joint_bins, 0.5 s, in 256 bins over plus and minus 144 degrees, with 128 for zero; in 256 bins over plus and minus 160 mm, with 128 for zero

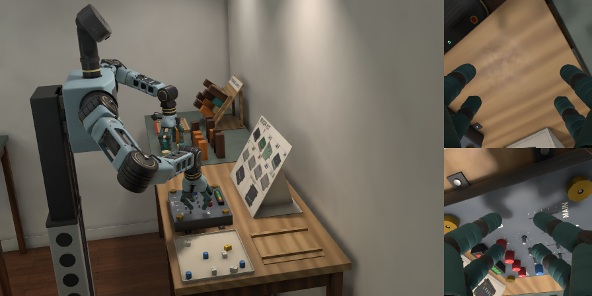R joints 39 63 -70 124 -118 61 76, 371 -151 91, 11 33 -94, -95 32 0, 29, tips 18 -23 131, 19 23 132, -19 22 131, -19 -22 131. L joints 86 91 -106 132 77 -75 -84, 329 333 156, 0 0 -100, 60 80 0, 80, tips 19 48 131, 19 -48 131, -19 -47 131, -19 47 131. Torso joints 831. Base. Camera 181 -1826 902, 16 93 -34, 98 -18 -4

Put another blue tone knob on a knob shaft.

125 144 130 122 148 121 97 62 128 129 128 128 128 128 128 128 128 128 130 128 128 128 128 128 128 128 128 183 128 128 128 128 128 128 128 128 128 128 128 128 128 128 128 128
